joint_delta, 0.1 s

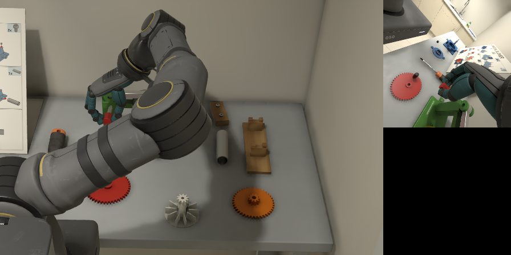R joints 90 59 84 105 -22 75 -91, 386 -100 134, 0 0 -100, -1 100 0, 13, tips 12 27 104, 17 52 105, 3 52 105. Torso joints 571. Base. Camera -568 -226 911, 77 -3 -64, -1 -100 4

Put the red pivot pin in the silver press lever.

R461507486463496507500488t501514495i500491497m500494498 B500500500
